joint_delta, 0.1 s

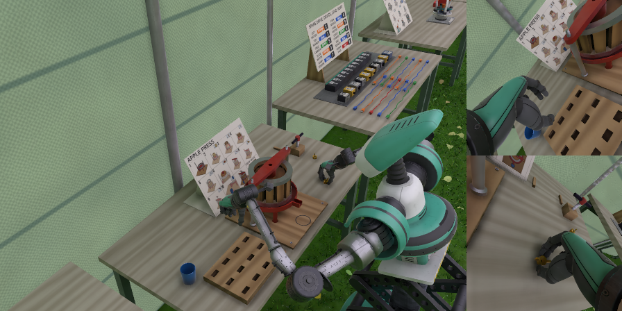R joints 110 81 -113 131 39 -68 86, 485 -302 1, 0 0 -100, 93 -38 0, 23, tips 15 29 123, 23 66 124, 6 68 124, -10 40 61, -21 40 55. L joints 74 71 -32 103 85 -81 1, 558 335 217, 0 0 -100, -91 42 0, 42, tips 15 -18 124, 24 -75 125, 6 -75 125, -10 -40 66, -21 -39 60. Torso joints 126. Base. Camera -153 1270 1309, 50 -65 -57, -81 -58 -4

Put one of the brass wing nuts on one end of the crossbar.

R499500499499498500500496t501503499i500497500m500496500r500501498l500501499 L502498499499498498500499t500499500i500500500r500500500l500500500
